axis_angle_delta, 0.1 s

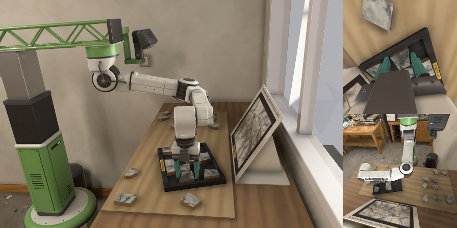R 711 -309 52, 0 0 -100, -100 6 0, 58. Base. Camera 809 -1149 605, -16 92 -35, 99 14 -7

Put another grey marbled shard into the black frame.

position: 0.0 0.7 1.7; rotation: -0.03 0.00 -1.00 0.3; gripper: 6.6
base: 0.0 0.0 0.0
